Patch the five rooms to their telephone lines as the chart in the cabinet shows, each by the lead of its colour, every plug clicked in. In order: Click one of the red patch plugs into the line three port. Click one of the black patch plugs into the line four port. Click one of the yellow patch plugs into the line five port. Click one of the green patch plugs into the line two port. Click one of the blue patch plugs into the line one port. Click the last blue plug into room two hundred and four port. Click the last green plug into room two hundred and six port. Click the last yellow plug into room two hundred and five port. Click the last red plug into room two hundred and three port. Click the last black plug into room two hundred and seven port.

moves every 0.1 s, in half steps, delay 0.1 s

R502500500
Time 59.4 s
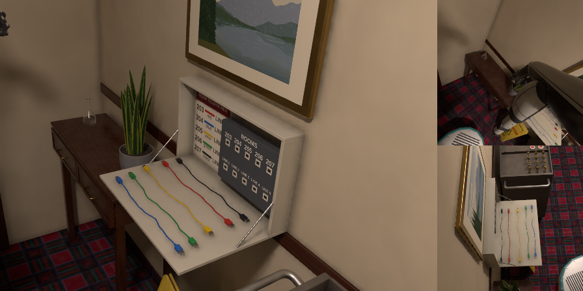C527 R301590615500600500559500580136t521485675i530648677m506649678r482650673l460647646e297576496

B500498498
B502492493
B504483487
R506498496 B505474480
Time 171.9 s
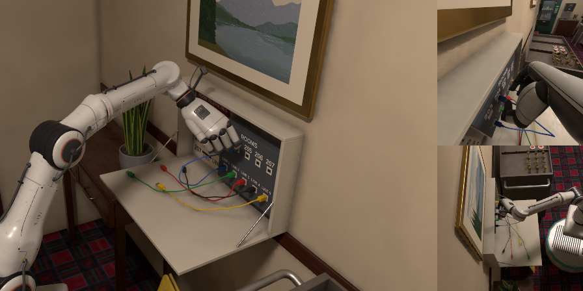C527 R516650557544584532558501419021t524537655i524596657m509562605r486557594l470556584e409617476

R439482485500482500500
R438496503500474502500
R437508515500468502500
R436510521500464500500
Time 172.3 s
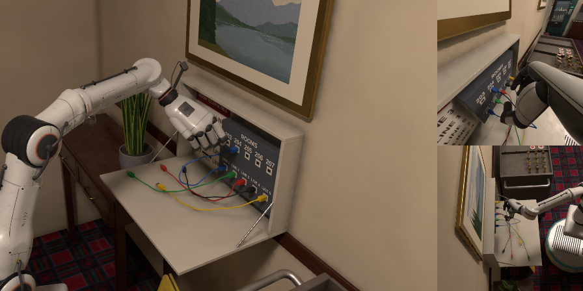C527 R502649558537584540572501431023t524536655i524597657m509562605r486557594l470555584e399610464

R438512523500464500500
R438512523500462500500
R438512523500462502500
R438512523502462502500
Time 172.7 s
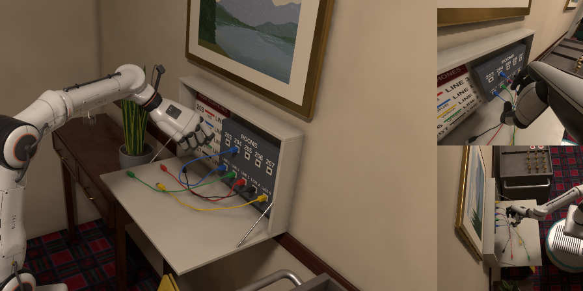C527 R490652564527584547587500450023t524536655i524597657m509562605r486557594l470555584e394608456

R440514526502462500500
R440516526502462500500
R442520524500462502500
R444524520500462502500
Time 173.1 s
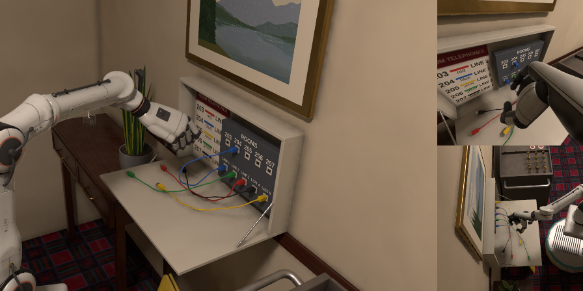C527 R476656570513584553597500477023t524536655i524597657m509562605r486557594l470555584e389606448

R448532518502462500500
R451538516502460500500
R453540516502460502500
R453540516502462502500
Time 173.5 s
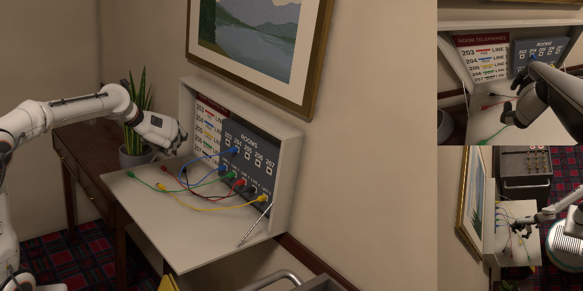C527 R463664575497584554600500506023t524536655i524597657m509562605r486557594l470555584e387606442

R450542518502462500500
R450542518502462500500
R452542518502462502500
R452542518500462502500
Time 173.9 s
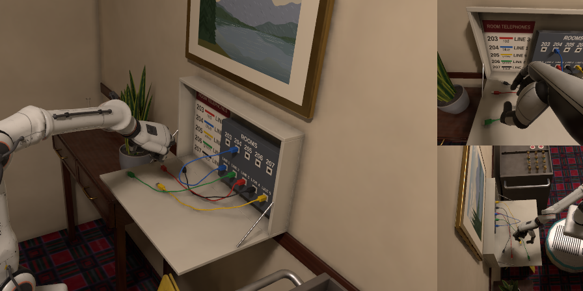C527 R451674579482584551594500534023t524536655i524597657m509562605r486557594l470555584e386606441

R452542518502462500500
R452542518502462500500
R454542519502464502500
R458544519502468502500
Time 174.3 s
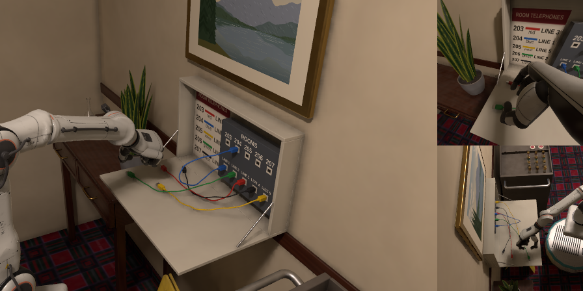C527 R440683584469584543581500559023t524536655i524597657m509562605r486557594l470555584e388606444

R469548514502476502500
R479548508502484502500
R490542503502490502500
R498532500
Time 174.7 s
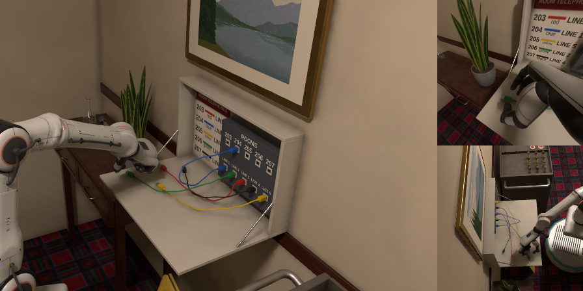C527 R433695587461584538570500572023t524536655i524597657m509562605r486557594l470555584e392607451

R500518498
R500506498
hold
hold
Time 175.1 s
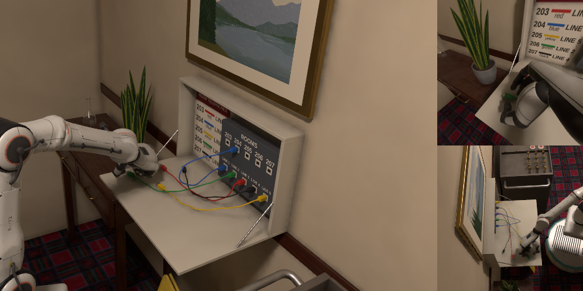C527 R433698586461584538570500572023t524536655i524597657m509562605r486557594l470555584e392607452

R502506502t500508500i500495500
R504514506
R504518506i500495500
R504518506t501501500i501495500
R504516506502498500500i500495500
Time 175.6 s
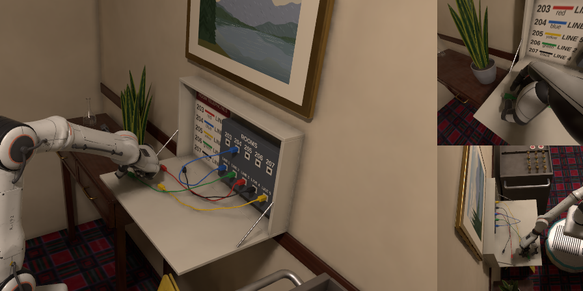C527 R434701588461584538570501572013t524543655i524592657m509562605r486557594l470555584e394608455

R504514506t500500499i501495500
R504514504t500502500i501495500
R504512502500500498500t500504500i501495500
R502508500t500504500i500495500
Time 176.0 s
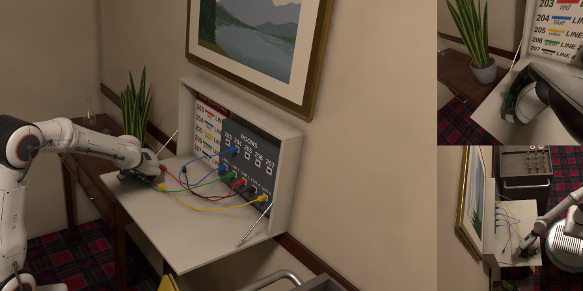C527 R435704590460584538569500573010t525543654i525587657m509562605r486557594l470555584e395608457

R500506498t500504500i500495500
Rt499503500i500495500
Rt500503500i501495500
R498492498t500502499i501497498r500500499
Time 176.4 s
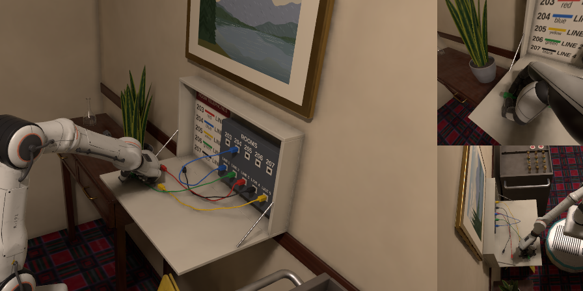C527 R435706590461584538569500573003t525547655i526582657m509562605r486557594l470555584e396608458

R498482498t501509495i502491494m500500497r500500496l500501497
R498470498t502515492i503485490m500499495l501500496
R500464498t501511495i502490494r500500496l501501496
R500466498t500508498i501492497m500500495r500500496l501501496
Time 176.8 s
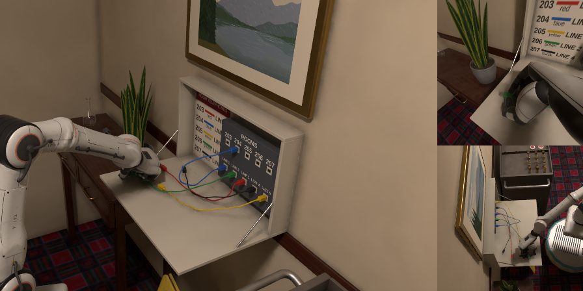C527 R435702590461584538569500573001t525549654i526580656m509562602r486557591l470556582e395608457

R500474498m500500495r500500496
R500486498r500501496l501501497
Rt501507497m500500496r500501496l500501497
Rm500500496r500501496l500501497
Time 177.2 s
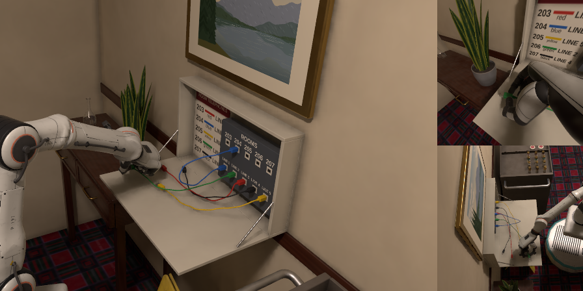C527 R435697590461584538569500573000t524549654i526580657m509562596r486557586l470557577e394608455

hold
R500496498m500501496r499501496l500501497
R500482496
R505464492500504500500
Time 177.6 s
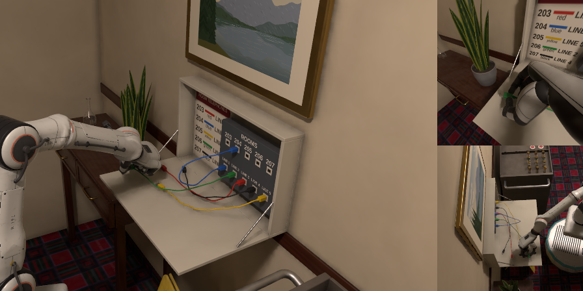C527 R435697590461584538569500573000t524549654i526580657m509562592r486558582l470558574e394608455

R513450481500510500500t502508496i502490495m500501498r500502499l500501499
R522444470500518500500
R532442454500526500500t502511496i502489494r500502499
R538446445500532500500t501513495i502487493
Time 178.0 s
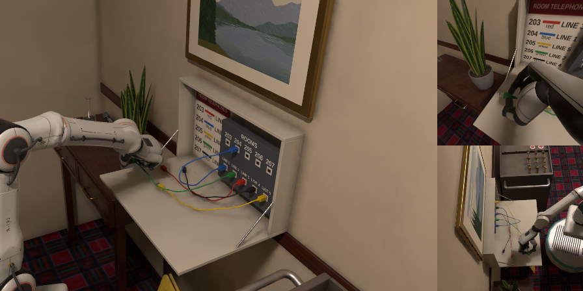C527 R439686585464584542576500565001t525549654i526579657m510564589r486560580l469560572e389606446

R541448441500534498500t502515494i503486492
R541448441498534498500t502517492i503484490
R541448441498536500500t503518491i504482489
R543450441498536500500
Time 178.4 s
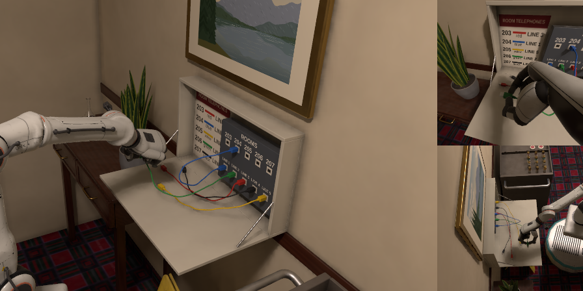C527 R447676575475583550589499546001t525549654i526580657m510564589r486560580l469560572e384606437

R543450441498536498500
R540450443498536498500
R540450443498536500500
R544452443498536500500
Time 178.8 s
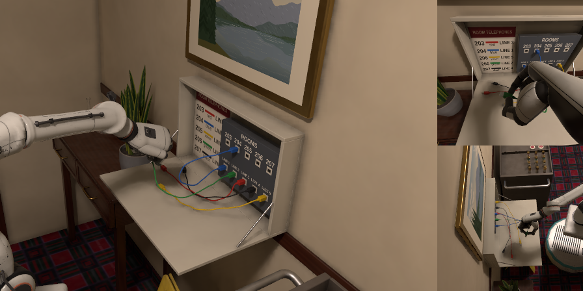C527 R458664561491583555599499517001t525549654i526580657m510564589r486560580l469560572e378607427

R552462448498536500500
R560474454496536500500
R569486461496536500500
R575496466498536500500
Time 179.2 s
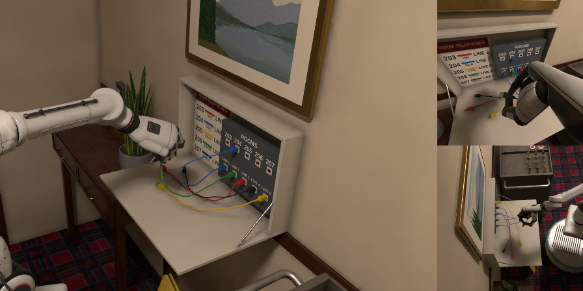C527 R470656550506583556600500490001t525549654i526580657m510564589r486561580l469560572e378607428

R579500468498536498500
R579500468498536498500
R579500468500538498500
R581502468500538498500
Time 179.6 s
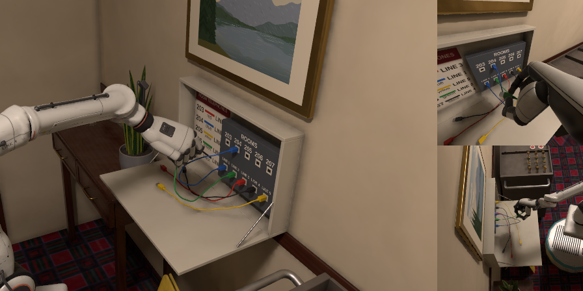C527 R486656544518583553595500467001t525549654i526580657m510564589r486560580l469560572e381606433

R579502470498536500500
R581502470498536500500
R581500468500538498500
R581502468500538498500
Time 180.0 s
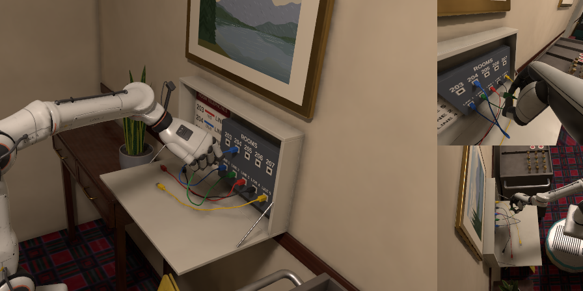C527 R504656537531583546582500443001t525549654i526580657m510564589r486560580l469560572e388606443

R576502474498536498500
R574506480498534500500
R565510495500530500500
R555516510500524498500
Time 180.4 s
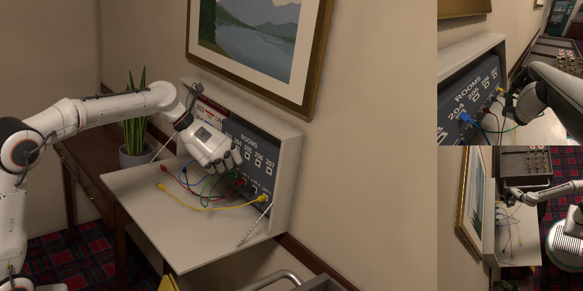C527 R521656531542583536564500423001t525549654i526580657m510564589r486561580l469560572e399608454

R543516521498518498500
R532512525498512498500
R521506520500506498500
R513502509
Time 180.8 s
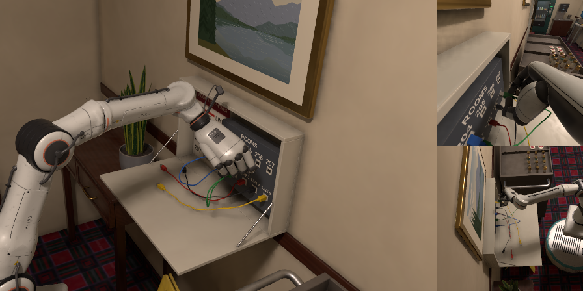C527 R532660535547583529552500415001t525549654i526580657m510564589r486561580l469560572e411615467

R506498502
Rt502516492i503484490r499501499
R498498498t501512495i502488493m500501499l500500499
Rt501508497i502492496r499501498
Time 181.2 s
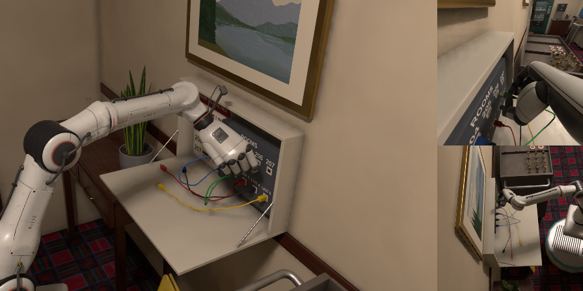C527 R534660536548583529552500415001t525549654i526580657m510564589r486561579l469560572e412615468

Rr500501499
Rm500500501l501500500
hold
R498498494
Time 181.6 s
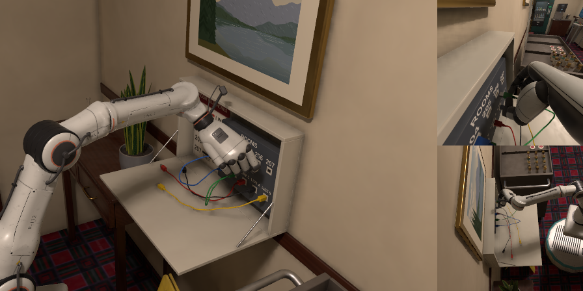C527 R534660536548583529552500415002t525549654i527580657m509564588r486561578l468560571e412615468

hold
hold
R496496498
hold
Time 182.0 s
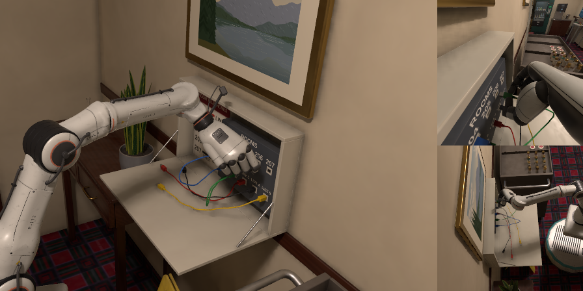C527 R534660536548583529552500415002t525549654i527580657m509564589r486562578l469560571e412615468

R500496500
R504496502
R504496504
R504496502
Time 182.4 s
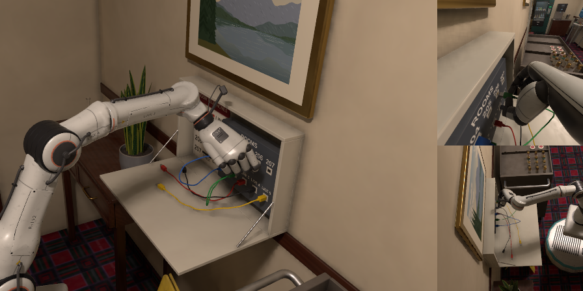C527 R534660537548583529552500415002t525549654i527580657m509564589r486562578l469560571e412616469

R506496502
R508498503
R508498503
R508498505
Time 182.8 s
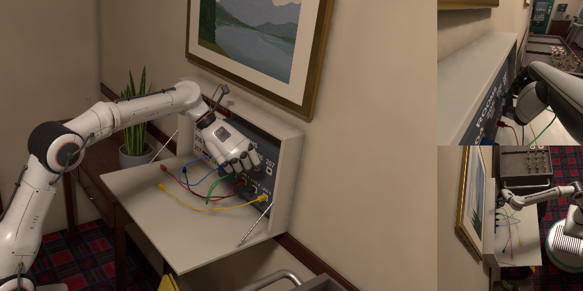C527 R536660538548583529552500415002t525549654i527580657m509564589r486562578l469560571e414616470

R508498505t502510496i501490494r500500501l501499501
Rt503512495i502488493
Rt503513494i502486492
Rt503515493i503485491
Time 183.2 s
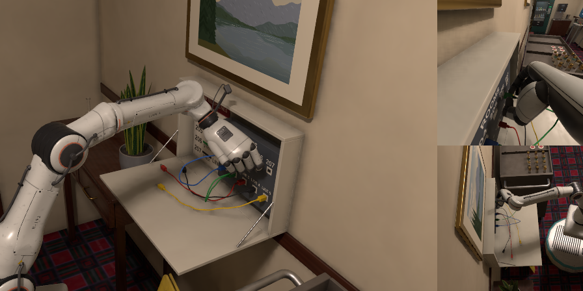C527 R537660539548583529552500415002t525549654i526580657m509564589r486561579l469559572e415617471

Rt503517492i503483490
Rt504518492i504482490
hold
R504498500
R510500505
R514500507
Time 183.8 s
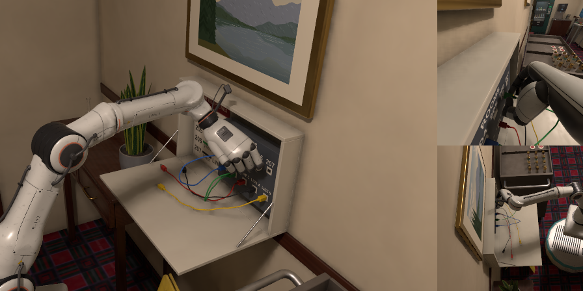C527 R537660539548583529552500415002t524549654i526580657m509564589r486561580l469559572e415617471

R515500509
R512500507
Rt503518491i504482489
hold
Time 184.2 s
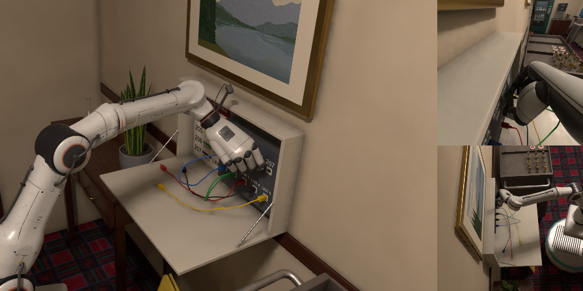C527 R539660540548583529552500414002t523549654i526580657m509564589r486561580l469559572e417619473

hold
R504500500
R500500498t503513494i503486492
Rt501505498i501495498
R500500498t500499500i500501500
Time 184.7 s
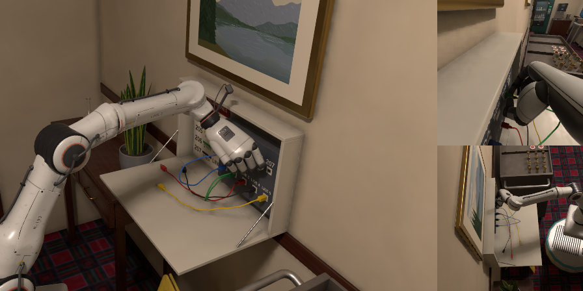C527 R539660540548583529552500415002t523549654i526580657m509564589r486561580l469559572e416618472

hold
Rt500498500i500502500
Rt500498500i499502500
Rt500498500i499503500
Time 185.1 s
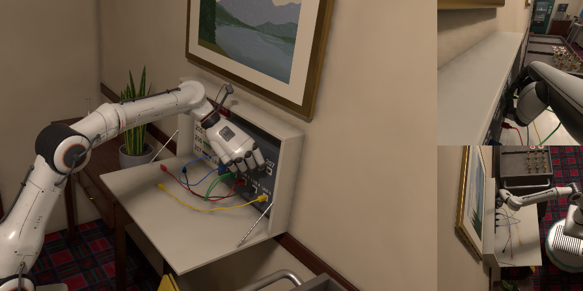C527 R539660540548583529552500415005t523547654i526582657m509564589r486561580l469559572e416618472

Rt500498500
Ri500502500m500499503r500499502l500499502
Rt501501501i500502500m500499508r500500505
R496496496t501502501m500499508r500497508l501497507
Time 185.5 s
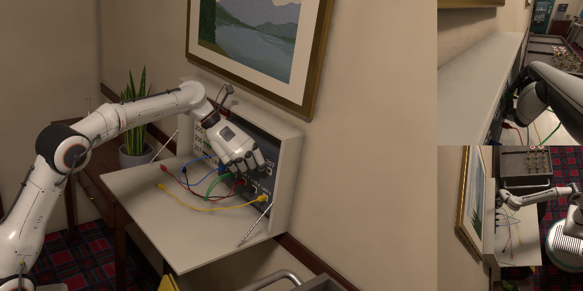C527 R539660540548583529552500415008t523545654i525585657m509564590r486561581l469559573e416619472

R490488493m499500509r500499504l501498505
R483480487t501499500i500503499m499499508r500496506l502497505
R472470478t501492500i499508499m500498506r500498507l501499506
R462466471t500489500i498511499m500499505
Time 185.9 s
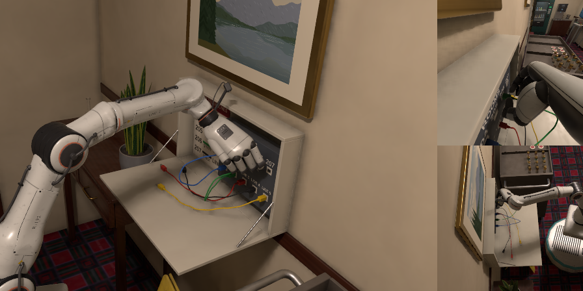C527 R536657538548583529552500415008t524546654i525588657m509562602r486557588l470555580e415617471

R450462472500498500500t500491501r500500503
R444468478500494500500t499495500i499504500r500500501
R440478493500484500500l500500501
R441492510500476502500
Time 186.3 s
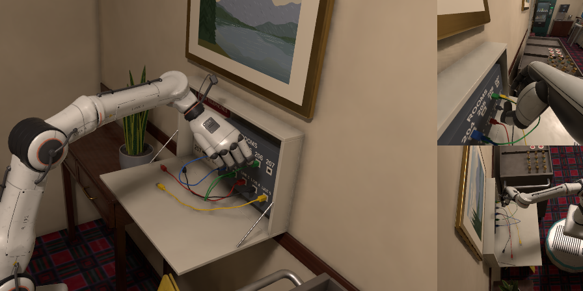C527 R525650534547582531555500417022t524536655i524598656m509562605r486557593l470555584e406612463

R438500523500468502500
R439504531500464502500
R441504534500464500500
R441504534500464500500
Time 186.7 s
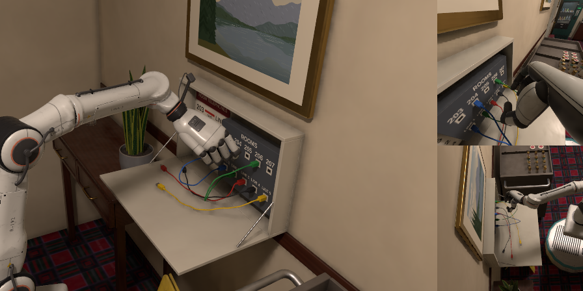C527 R510651542537583542576499435023t523535654i524598656m509562605r486557594l470555585e395607452

R441504536500464502500
R441506536500464502500
R443506536500462502500
R443504536502462500500
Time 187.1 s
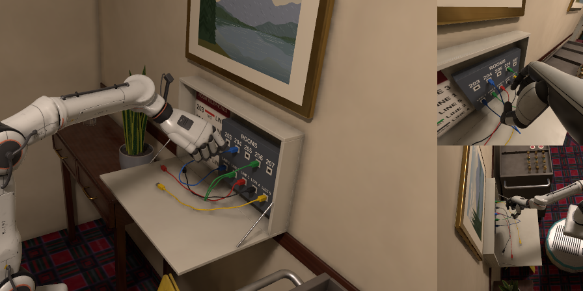C527 R499653549526583549589499455023t523535654i524598656m509562605r486557594l470555585e390606446

R441504538502462500500
R441506536502464502500
R443506536500464502500
R445506538500462502500
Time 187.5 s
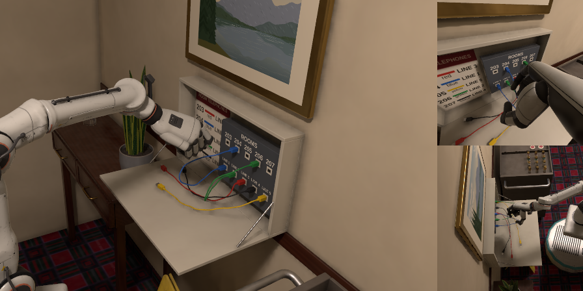C527 R485655558511583554598499481023t523535654i524598656m509562605r486557594l470555585e387606441

R445510536502462502500
R449516532502464500500
R458530527502462500500
R466544523502462502500
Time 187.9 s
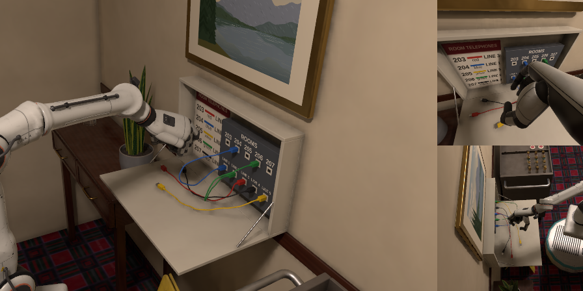C527 R473658567496584554600499509023t523535655i524598656m509562605r486557594l470555585e385606439

R473556518502464502500
R475560514502464502500
R477564512500462502500
R479564512502464500500
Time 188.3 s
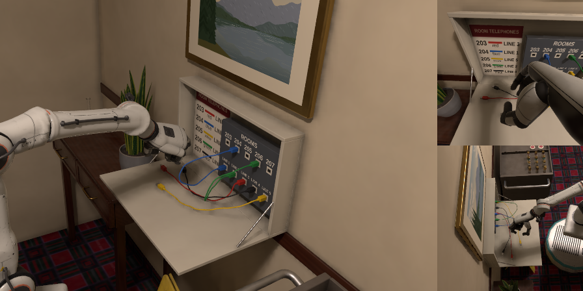C527 R465671571480584550593500537023t523535654i524598656m509562605r486557594l470555585e386606441

R479564514502464500500
R479562512502466502500
R485558507502470502500
R492554495502476502500
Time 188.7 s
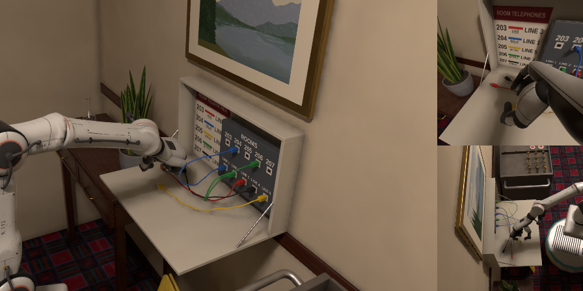C527 R460685574468584543580500560023t523535655i524598656m509562605r486557594l470555585e391606446

R506544480502484502500
R518532469502492500500
R521522467
R516518473
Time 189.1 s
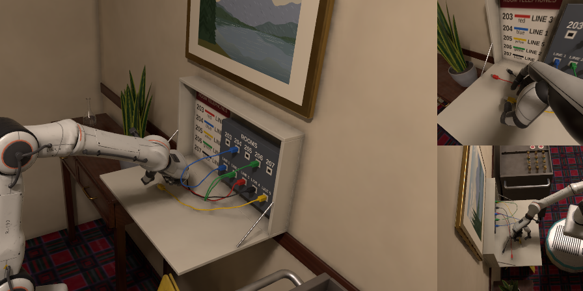C527 R461694570463584540573500568023t523535654i524598656m509562605r486557594l470555585e395607450

R509508485
hold
hold
hold
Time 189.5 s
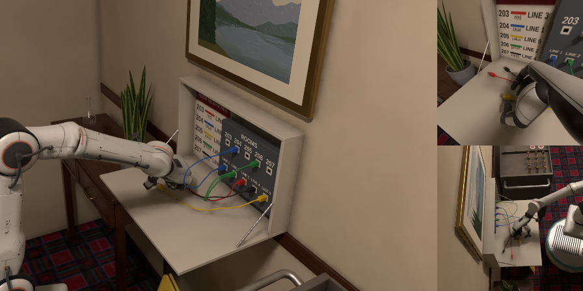C527 R463696567463584540573500568023t523535654i524598656m509562605r486557594l470555585e396607449

hold
hold
R500500498
hold
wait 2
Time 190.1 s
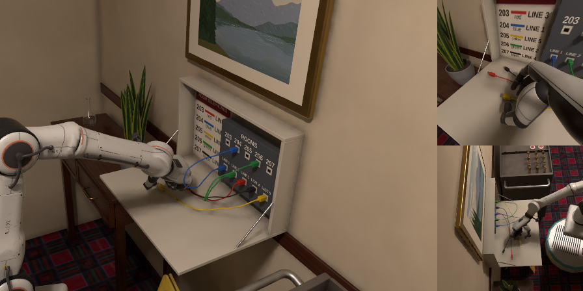C527 R463696567463584540573500568023t523535654i524598656m509562605r486557594l470555585e396607450

R500506502t501507500i501495500
R502514506
R504518506
R506516506i500495500
R504516506
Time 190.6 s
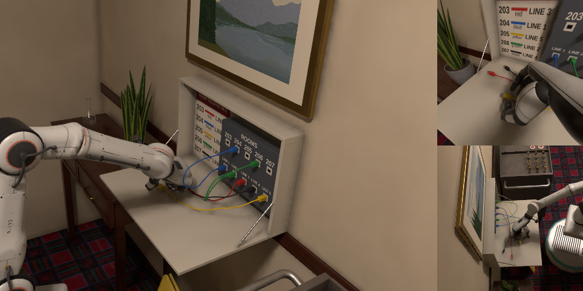C527 R464700569463584540573500568014t524542655i525593656m509562605r486557594l470555585e399608452

R504516506i500495500
R502512504t500502500i501495500
R502508502t500503500i501495500
R500508500t500504500i501495500
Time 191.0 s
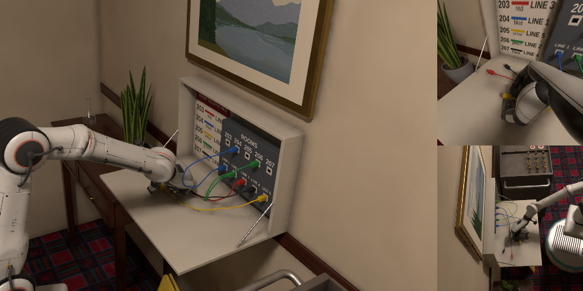C527 R465703571463584540573500568010t524543655i525587656m509562605r486557594l470555585e400608454

R500506498t500504500i500495500
Rt500503500i500495500
Rt500503500i500495500
R498490498500502500500t500504500i501495500
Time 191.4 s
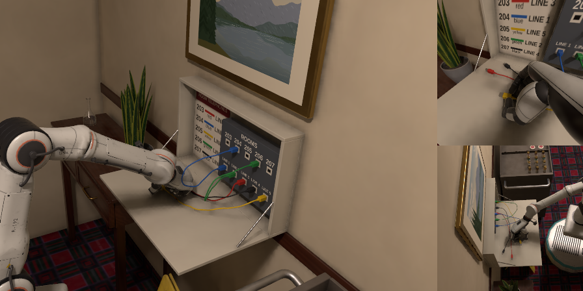C527 R465704571463584540573500568004t524547655i526582657m509562605r486557594l470555585e401608454

R498480498500506500500t500499500i500499500
R498470498500508500500t501506497i501494496m500500498r500501498l501501498
R498464496500508500500t502512494i502489493m500500495r500500496l501501496
R500466496500506500500t502519491i503483490r500500496
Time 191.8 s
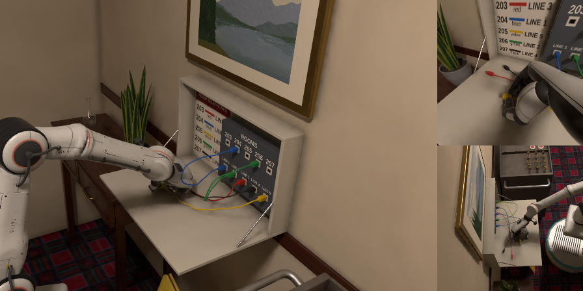C527 R465700571465584542576500565001t524549654i526580656m509562604r486557593l470556584e398608452

R500474498500504500500m500500495r500500496l501501496
Rt502519491i504482490m500500496r500500496l501501496
R498494498t502517492i503483491m500500496r500500496
Rt502513494i503487493m500500496r500501496l500501497
